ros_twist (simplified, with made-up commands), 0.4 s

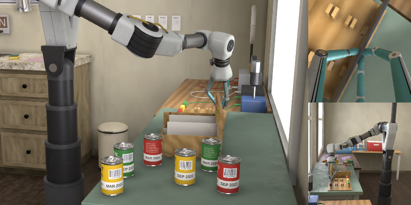R 613 196 59, 1 39 -92, 100 -4 -1, 1, tips 0 -7 198, 3 6 198, -4 6 197. Base. Camera 615 -1497 441, -16 96 -21, 99 16 1

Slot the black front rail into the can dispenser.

twist: {linear: {x: 0.000, y: 0.000, z: 0.074}, angular: {x: 0.00, y: -0.03, z: 0.05}}
gripper: {position: 0.053}
thumb: {thumb_x: 0.000, thumb_y: 0.000, thumb_z: 0.000}
index: {index_x: 0.000, index_y: 0.000, index_z: 0.000}
middle: {middle_x: 0.000, middle_y: 0.000, middle_z: 0.000}
cmd_vel: {linear: {x: 0.000, y: 0.000}, angular: {z: 0.000}}
